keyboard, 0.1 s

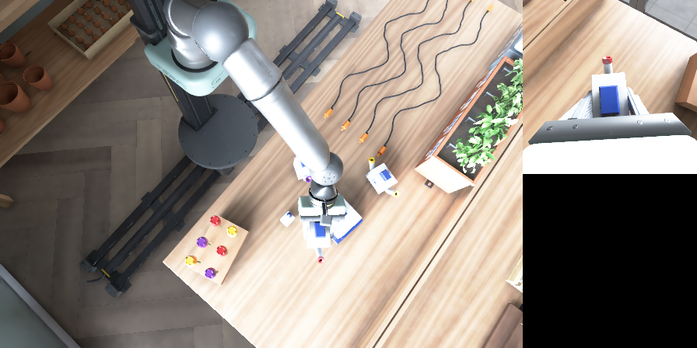R 144 905 87, 2 82 -58, -100 0 -4, 56. Base. Camera 1038, -1 96 27, 100 1 0

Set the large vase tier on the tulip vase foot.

> d9 r4 w8 q4 x10
